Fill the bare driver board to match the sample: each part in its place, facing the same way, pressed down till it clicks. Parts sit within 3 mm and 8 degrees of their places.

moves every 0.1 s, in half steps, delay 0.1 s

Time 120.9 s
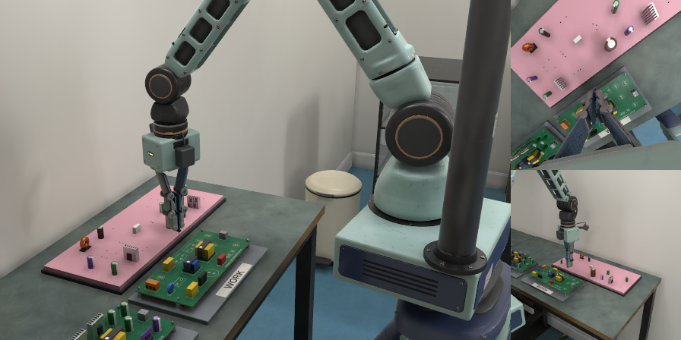C523 R462640515500600500565500576003e519504498

R547500489502402500500
R547500489500404498500
R547502491500404496500
R547502491500406498500
R547502489500404500500
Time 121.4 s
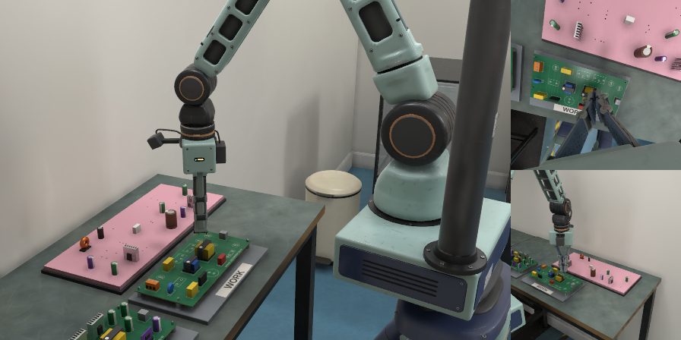C523 R476640512500600500469500595003e530500503

R547504489500408500500
R543510491500412498500
R534522494500432498500
R524534495500454498500
R512530497500474500500
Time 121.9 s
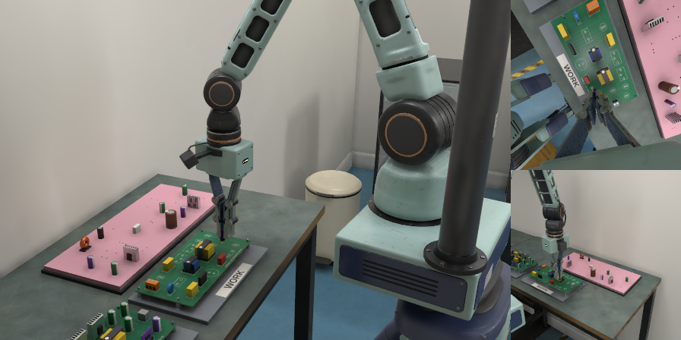C523 R486642510500600500414500551003e535498506

R504518498
R500508500502498500500
hold
hold
hold
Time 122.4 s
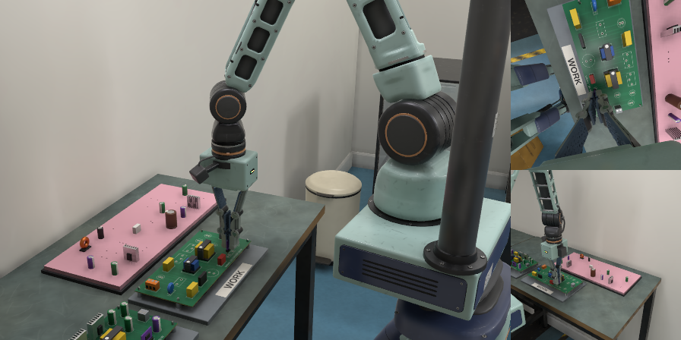C523 R488647509500600500408500540003e532500508

R500502502
R500506504
R500508504
R500508502
R500508500
R500508500
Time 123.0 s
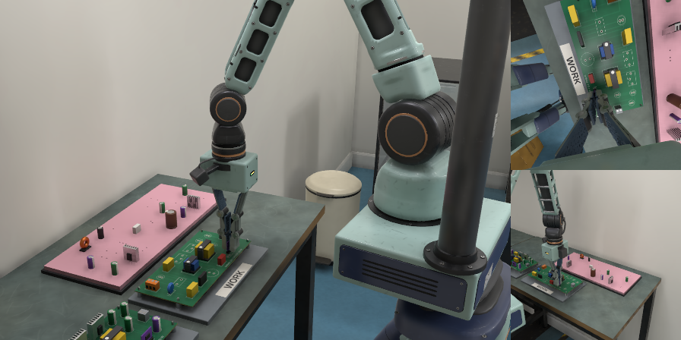C523 R488648510500600500408500540003e530501509

R500506500
R500506500
R500508500
R500508500
R500500500
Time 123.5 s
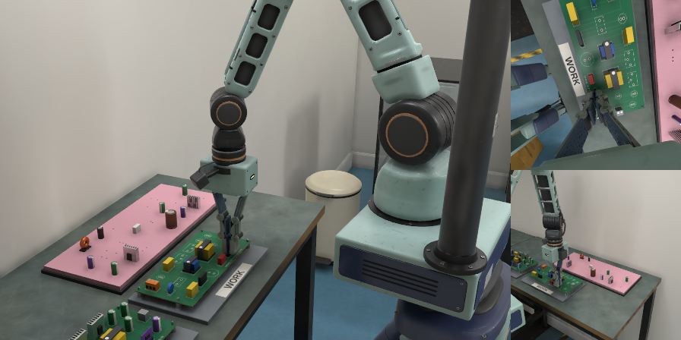C523 R488650510500600500408500540003e529502509

hold
hold
hold
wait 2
R500500500500500500514
R500500500500500500504
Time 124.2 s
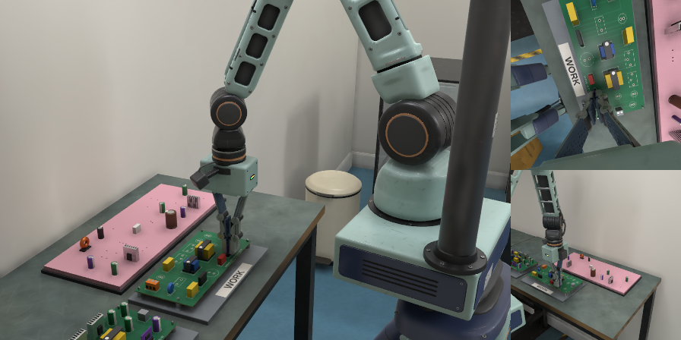C523 R488650510500600500408500540003e529502509

hold
hold
hold
hold
hold
hold
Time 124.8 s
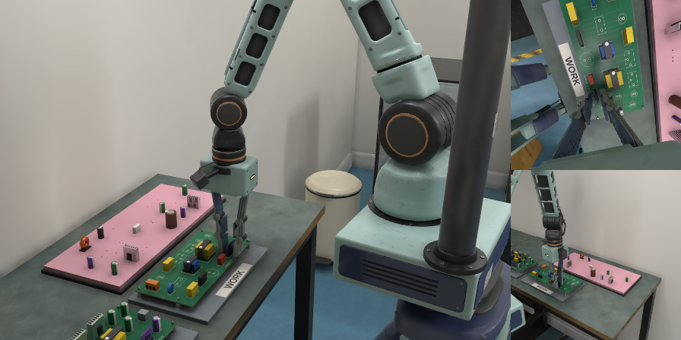C523 R488650510500600500408500540017e529502509

hold
R500492500
R500482500
R500468500
R496462500
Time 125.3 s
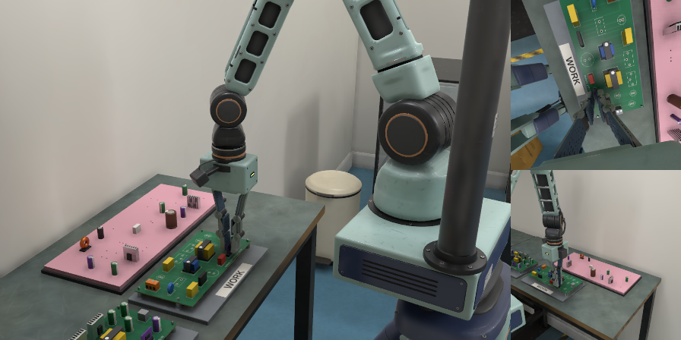C523 R488647510500600500408500540010e533500508

R480470502
R458486505
R422496509
R393500512500500500513
R375500514
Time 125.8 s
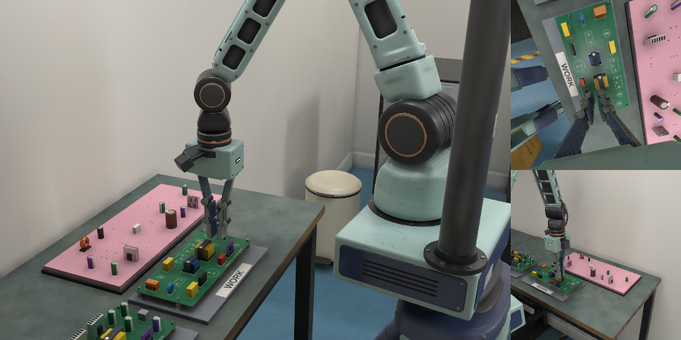C523 R478642511500600500408500540010e531501509

R367500515
R365498515
R367498515
R369500514
R369502516
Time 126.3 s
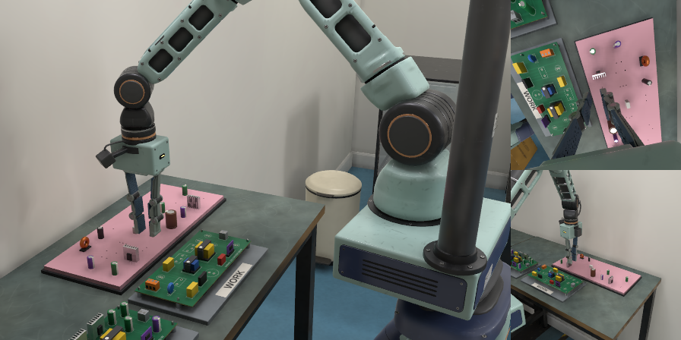C523 R439642515501600500408501540023e506521515

R381508515
R399512513500500504500
R434514507
R466510504
R488504501
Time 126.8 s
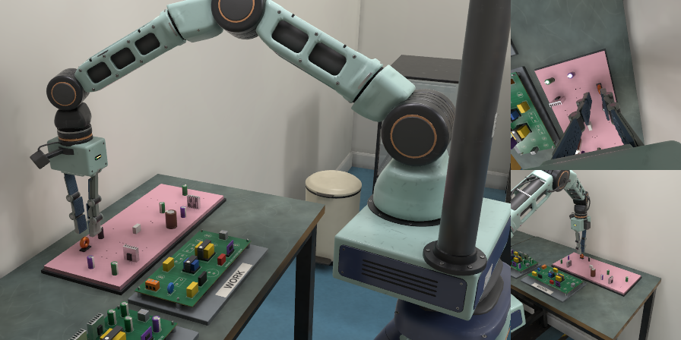C523 R414644518501600500408501540023e494537514

hold
hold
hold
R500510502
R498522502
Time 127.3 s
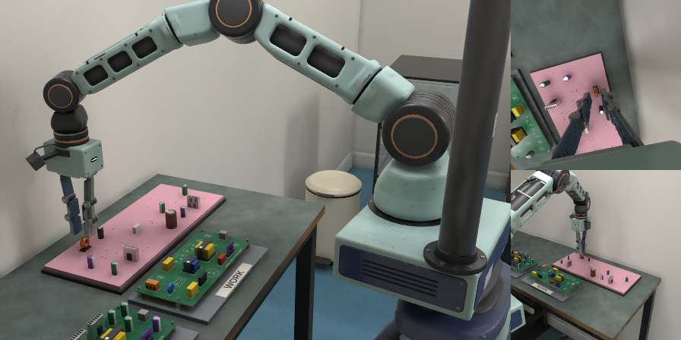C523 R413645518500600500408500540023e493539514

R498530500
R498530500
R500522500
R500516500
hold
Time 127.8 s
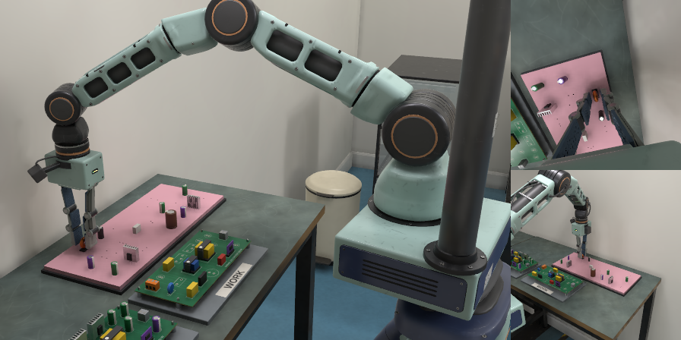C523 R412652519500600500408500540023e491542514

hold
R500498500500500500477
R500500500
hold
hold
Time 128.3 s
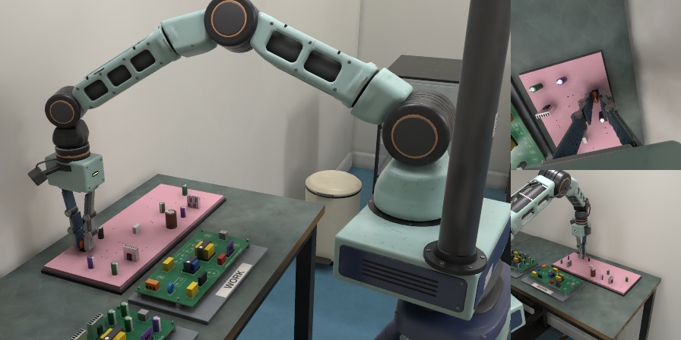C523 R412652519500600500408500540008e491543514

hold
hold
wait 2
R500494500
R502484500
R508466497
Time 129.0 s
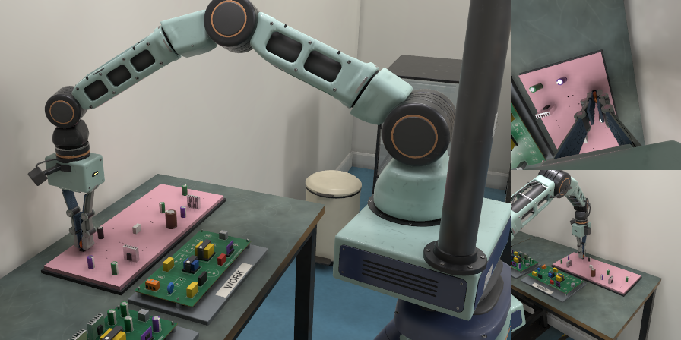C523 R412652519500600500408500540007e491542514

R519454490
R541456473
R566468457
R588484442
R601494434
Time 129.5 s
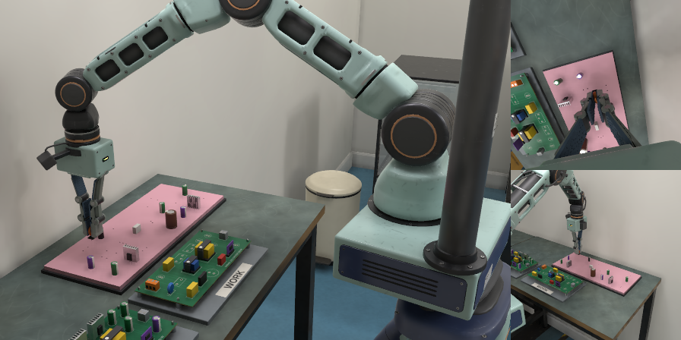C523 R424642512499600501408499540007e502524511

R607498432
R607502430
R607506430
R601508434
R585516446
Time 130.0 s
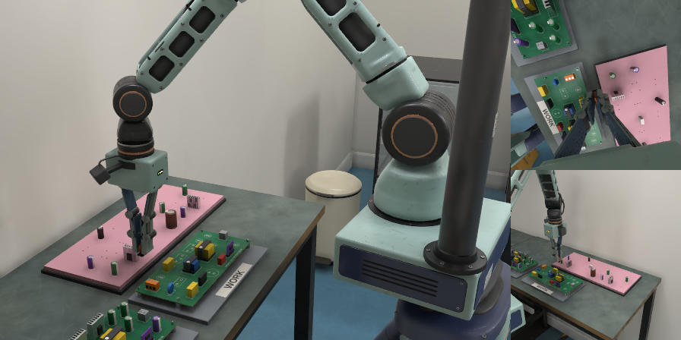C523 R450642494499600501409499540007e513510504

R564526459
R537524474
R515516488
hold
R502502500
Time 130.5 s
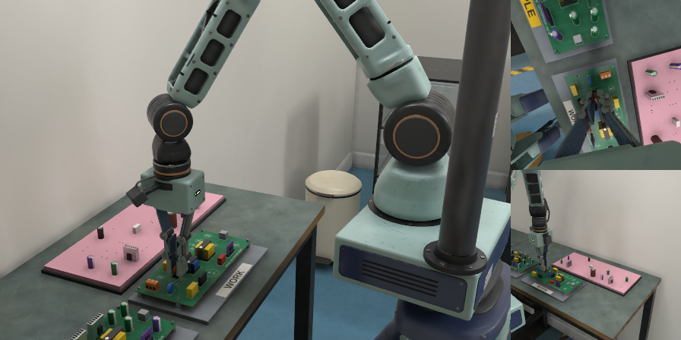C523 R465647485500600500408500540007e517506499

hold
R500500500
hold
R500502502
R502506502
R502508500
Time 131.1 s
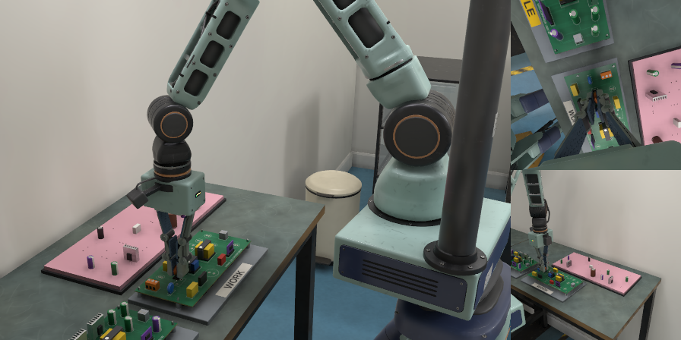C523 R465647485500600500408500540007e516507499

R500508500
R500506500
R500506500
R500508500
R500508500
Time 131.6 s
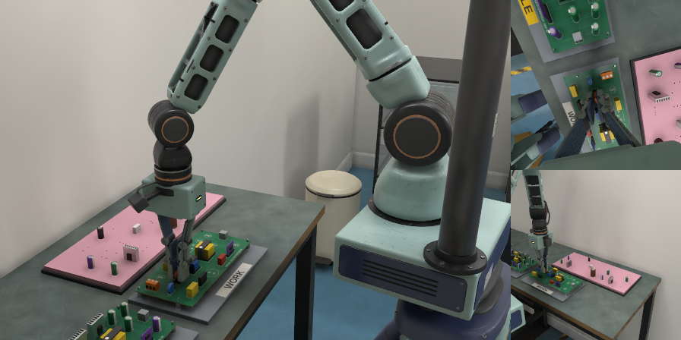C523 R465649485500600500408500540007e515507499

R500506500
R500508500
R500510500
R500500500
hold
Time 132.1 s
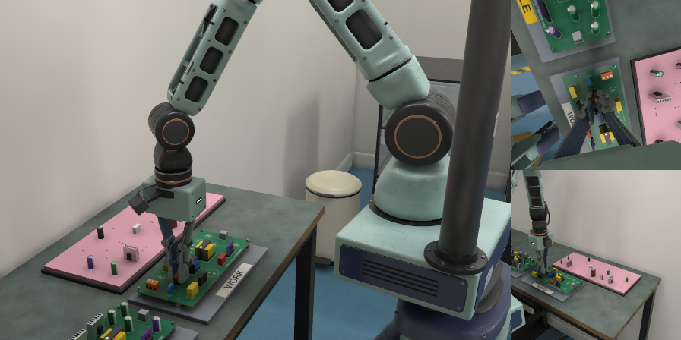C523 R465650485500600500408500540007e514508499

hold
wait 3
R500500500500500500514
R500500500500500500507
hold
hold
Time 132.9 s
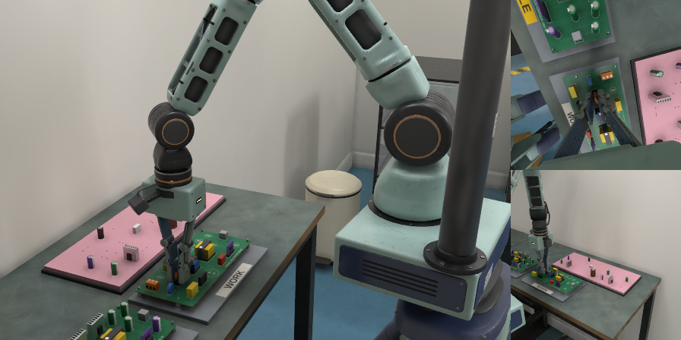C523 R465650485500600500408500540014e514508499

hold
hold
R500492500
R502482500
R502468500
R498460502500502500500
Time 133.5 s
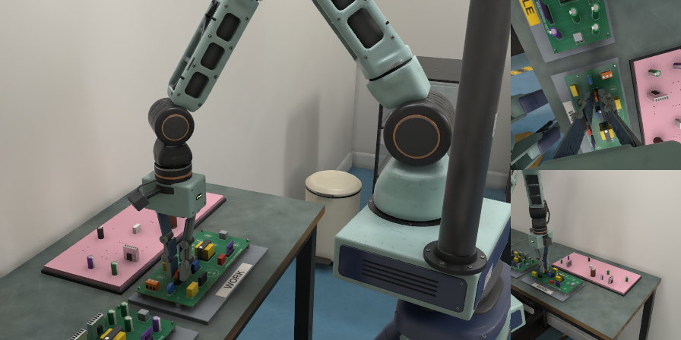C523 R465647485500600500408500540014e516507499

R489470509500516500500
R480486516500534500500
R463496528498560500500
R452498539498580500513
R445500546498592500500
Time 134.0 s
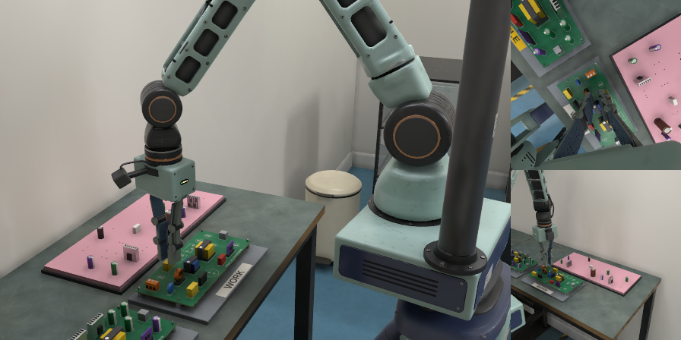C523 R459642490499600500428500569014e518505498

R441500547500596500500
R443500547500596500500
R443500547500596500500
R448504544500586502500
R456510537500574502500
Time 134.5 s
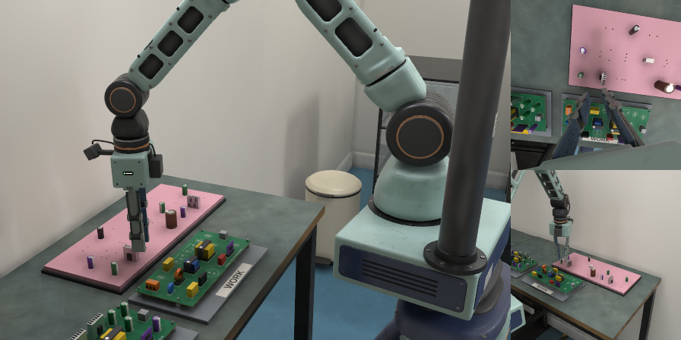C523 R442642504500600500517500599027e508513497

R470510523500548500500
R483508514500524502500
R494504505502510502500
hold
hold
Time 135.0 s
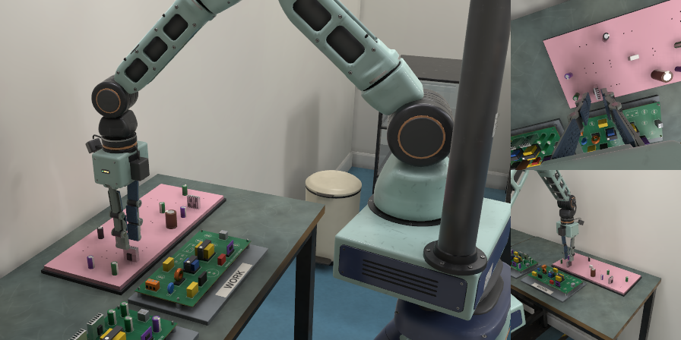C523 R438644507500600500541500591027e504516496

hold
R500512502
R502524502
R502534502
R500534500
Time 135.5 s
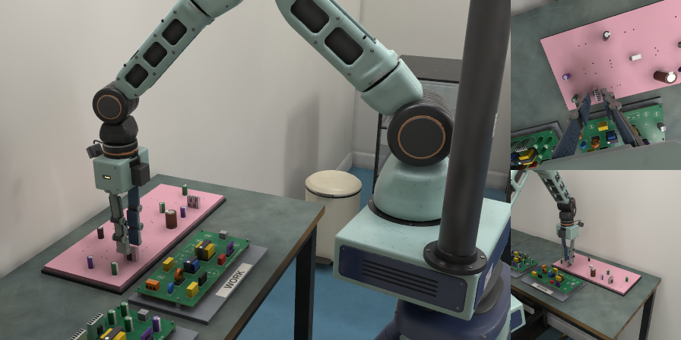C523 R438648508500600500540500591027e502518497

R500526500
R500514500
R500504500
hold
R500500500500500500473
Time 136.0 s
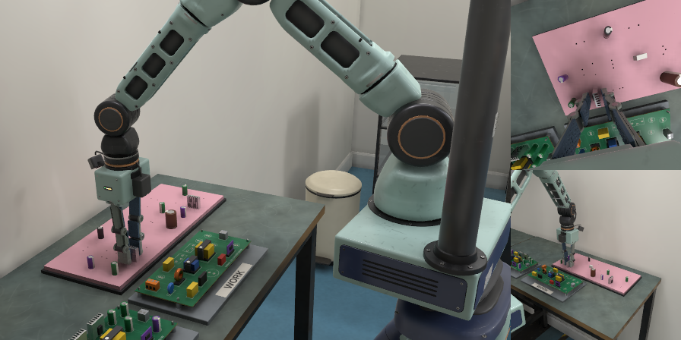C523 R438652508500600500540500592027e501520497

hold
R500502500
hold
hold
hold
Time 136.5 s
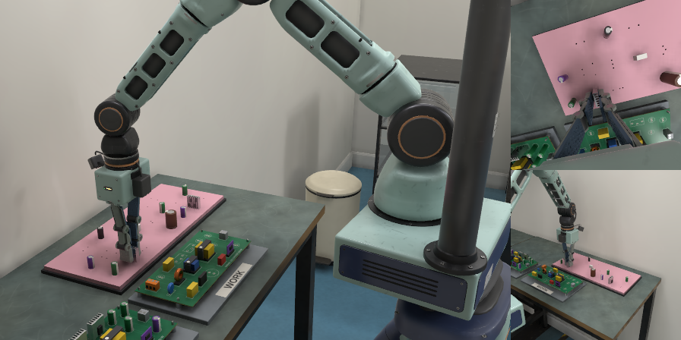C523 R438652508500600500540500591013e501520497

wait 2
R500494500
R500486500500498500500
R504472500500492500500
R510464499500484500500
R520470498500466500500
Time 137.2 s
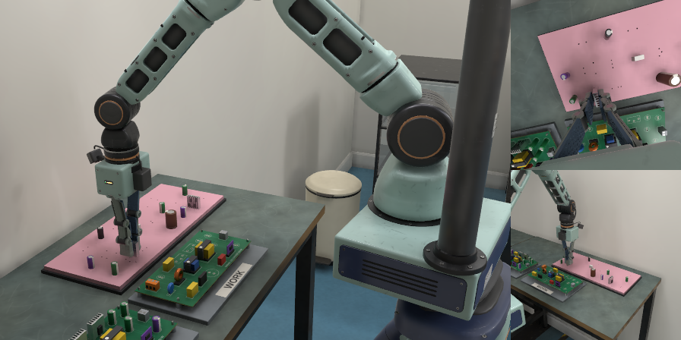C523 R439648508500600500536500593013e502518497

R528484499500444500500
R538496498500426498500
R546500497500418498500
R548500497500414498500
R548500497500412498500
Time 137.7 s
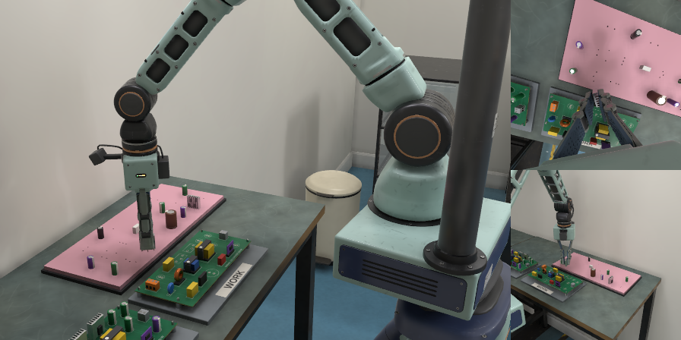C523 R450645507500600500467500594013e511511503

R546500497500412500500
R544502497500414500500
R540504498500426498500
R532508496500442498500
R522510498500462498500
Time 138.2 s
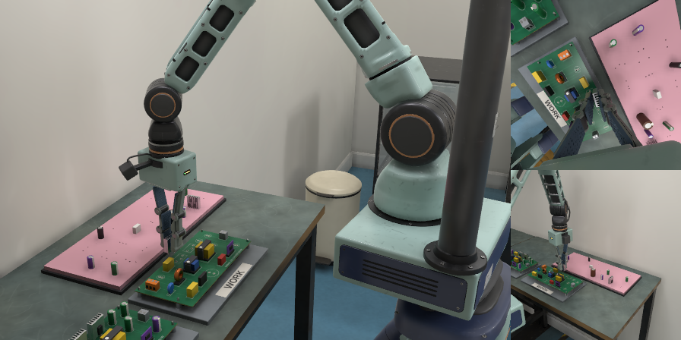C523 R460645506500600500415500553013e517508508

R510508499500480500500
hold
hold
R500500500500500500500
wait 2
R500502500
R502506500
R502508500
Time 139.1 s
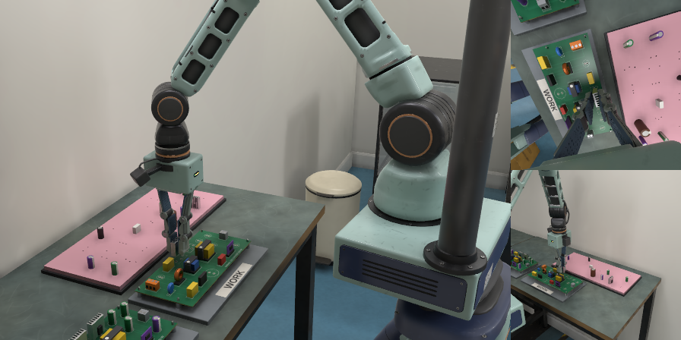C523 R462647506500600500408500540013e518509510

R500506500
R500506502
R500508502
R500508500
R500506500
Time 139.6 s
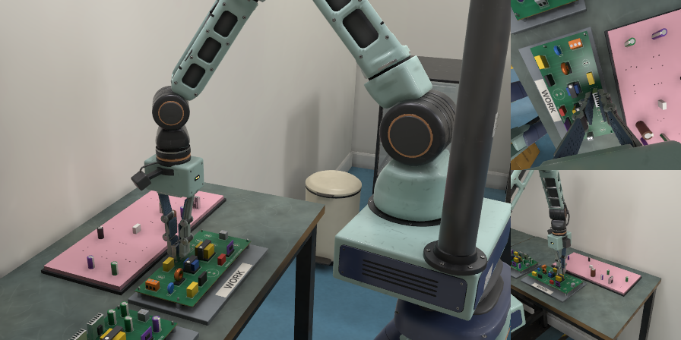C523 R463649506500600500408500540013e517510510

R500506500
R500506500
R500508500
R500510500
R500500500
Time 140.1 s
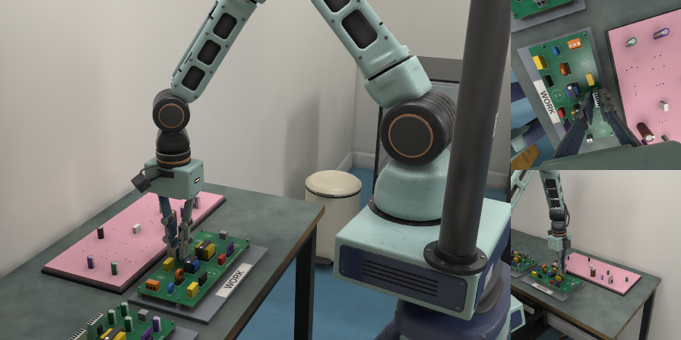C523 R463650506500600499408500540013e516510511

hold
hold
hold
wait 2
R500500500502500500515
R500500500502500500507
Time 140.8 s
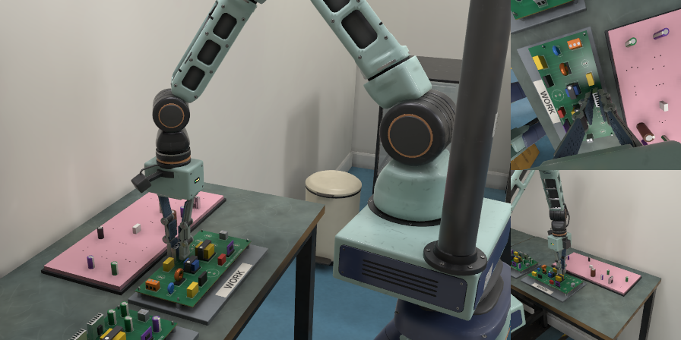C523 R463650506500600499408500540013e516510510

hold
hold
hold
hold
R500494500
R500486500
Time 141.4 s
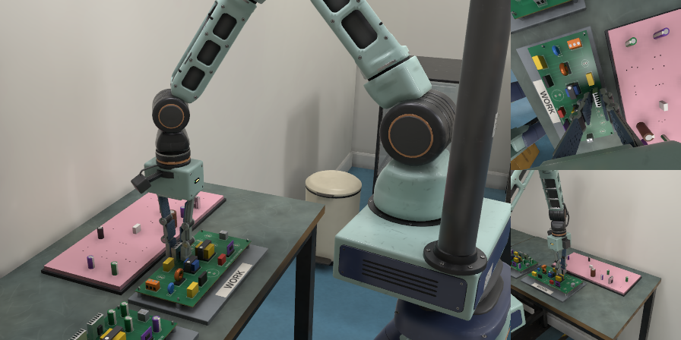C523 R463650506500600500408500540020e516510510

R500470500
R500460502
R501466510500506500500
R500480522500516500500
R501492550498536500500
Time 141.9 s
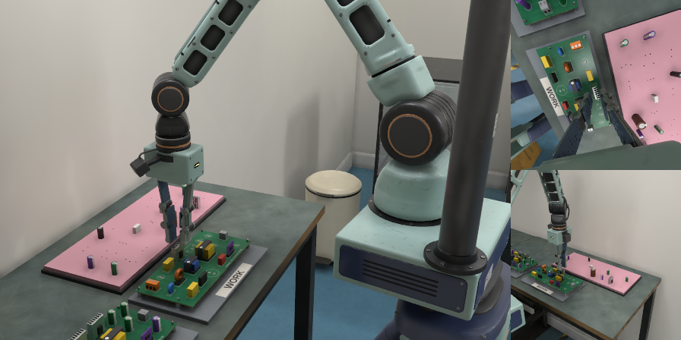C523 R463642507500600500410500543020e521506509

R502498576498558500507
R503500600500574500500
R504500612500582500500
R505500616500586500500
R505500618500588500500
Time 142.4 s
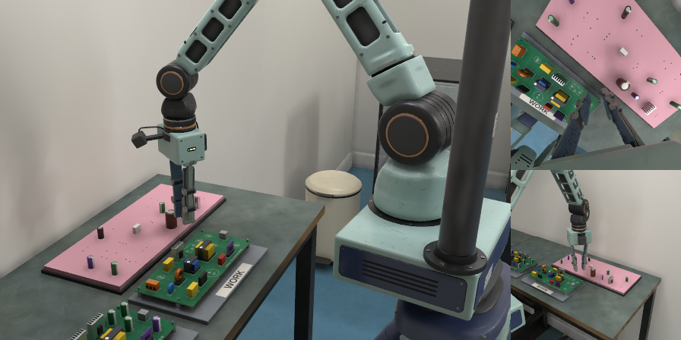C523 R464641532500600500453500588027e523507514

R503500616500588500500
R503502614500584500500
R503508600502574500500
R503512582502560500500
R501512550502536502500
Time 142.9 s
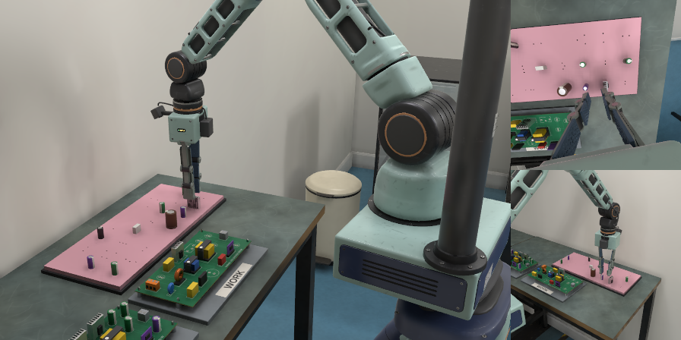C523 R464643563500600499532500595027e518516524

R501508526502518502500
R501504508
hold
R500500498500500500500
hold
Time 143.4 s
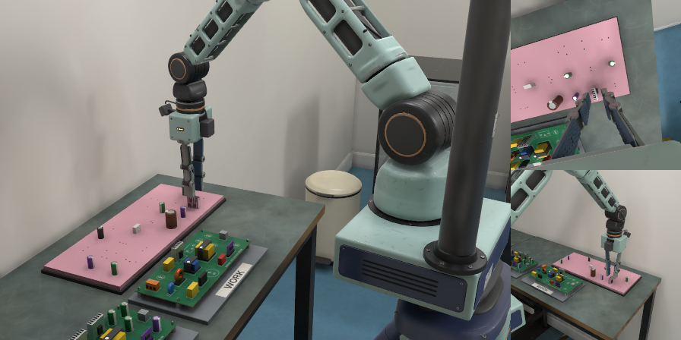C523 R465644567500600500540500592027e518517525

R500502500
R500512500
R500522498
R498530498
R498532498
R500524500
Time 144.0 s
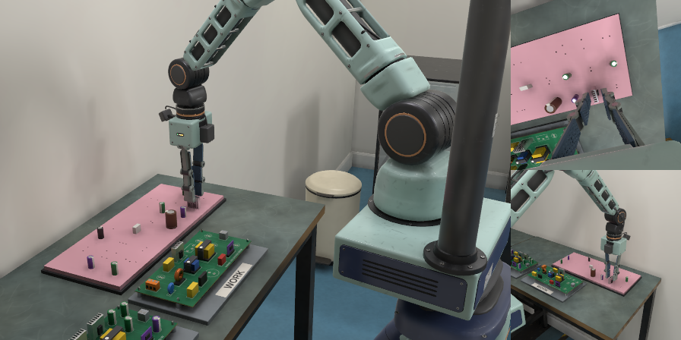C523 R464648566500600500540500592027e516519526

R500514500
hold
R500502500
R500500500500500500473
hold
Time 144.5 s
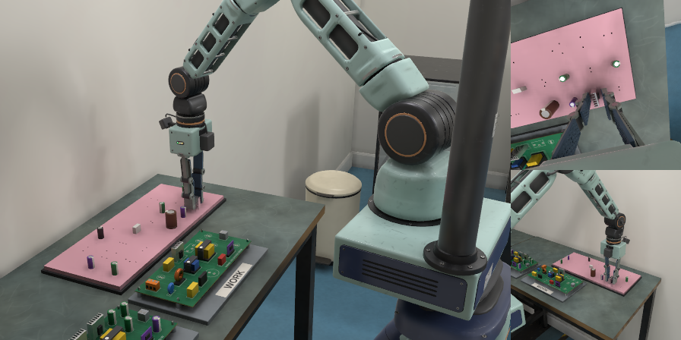C523 R464652566500600500540500592027e515521527

hold
hold
hold
hold
hold
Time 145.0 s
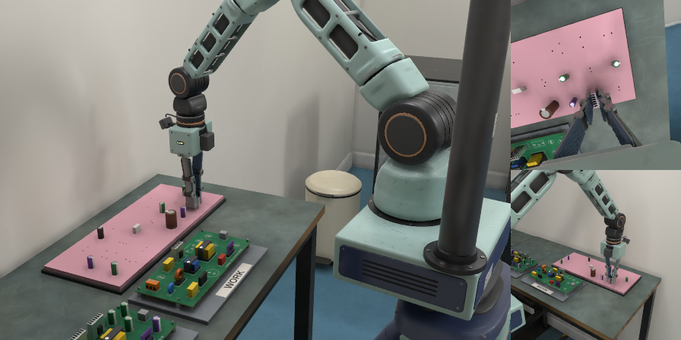C523 R464652566500600500540500592013e515521527

hold
R500494500
R500484500
R501466492500506500500
R502454482500516500500
R501458458500538500500
R502476431498560500500
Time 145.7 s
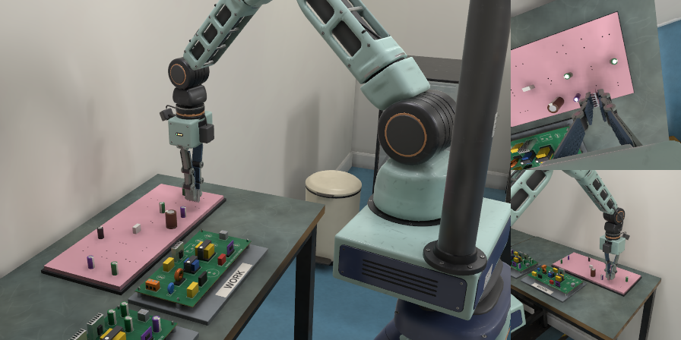C523 R465645565499600500545500589013e517516524

R504488411498578498500
R505496401500588498500
R505500397500592500500
R505502395498594500500
R505500397498592500500
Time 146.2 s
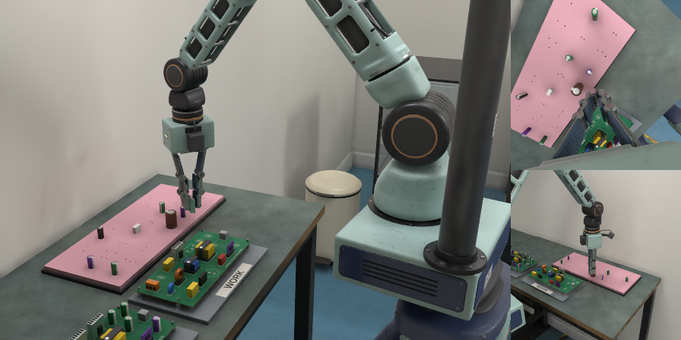C523 R466642541500600501593500536013e516508505

R504500405498586498500
R503502421498572498500
R504506443498552500500
R502514468498530500500
R501520488500512500500
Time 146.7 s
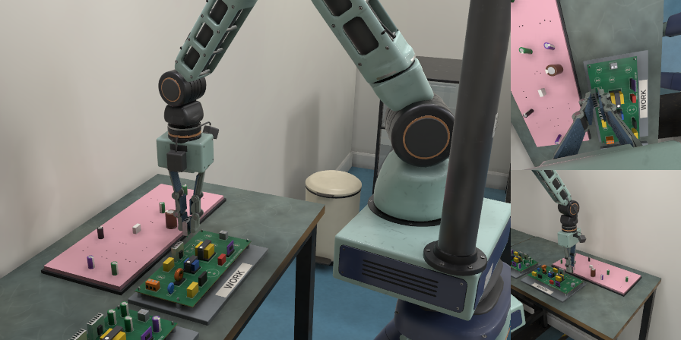C523 R467643517500600500593500463013e516505488

R500520498
R500514500
hold
hold
hold
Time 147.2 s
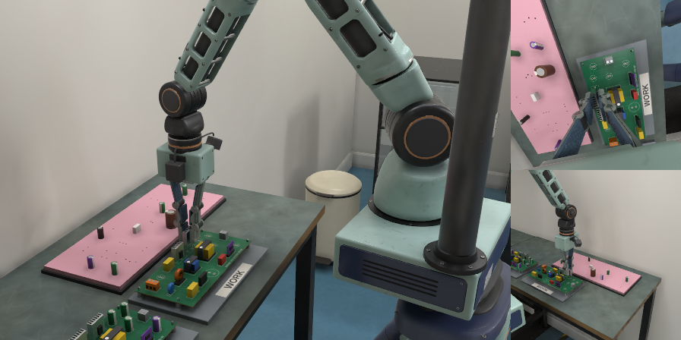C523 R467646516500600500592500460013e514507488

R500500500
R500504500
R500508500
R500508500500502500500
R500508500
R500508500
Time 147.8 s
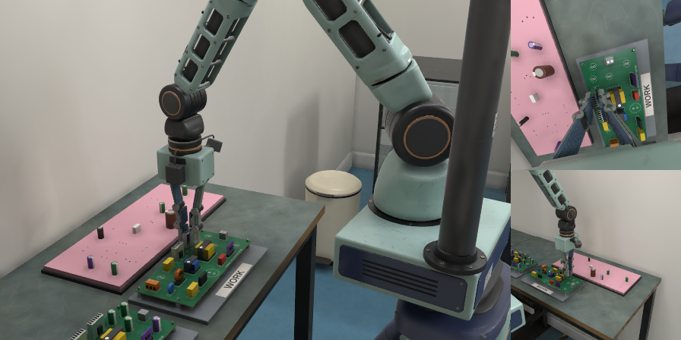C523 R467648516500600500592500460013e513507489

R500508500
R500506500
R500506500
R500508500
R500508500
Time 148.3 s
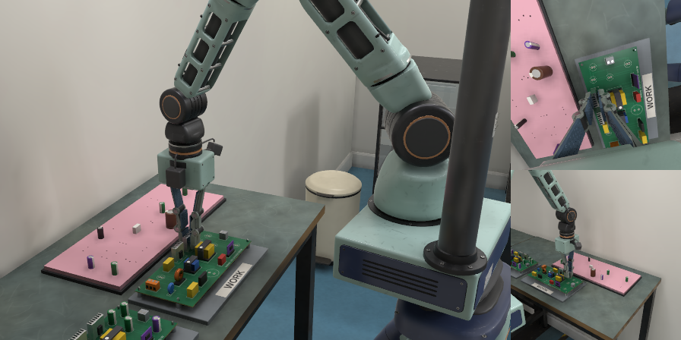C523 R467650516500600500591500460013e512508489

R500510500
R500500500
hold
hold
hold
hold
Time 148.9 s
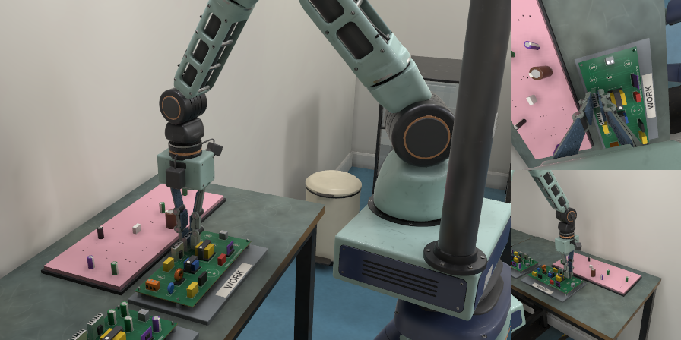C523 R467650516500600500591500460013e512508489

hold
R500500500500500500514
R500500500500500500507
hold
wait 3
R500494500
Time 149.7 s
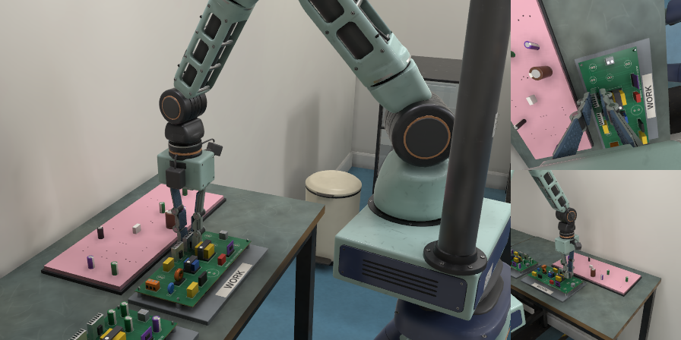C523 R467650516500600500591500460020e512508489

R500486500
R500472500
R498460498
R492466497
R481480494
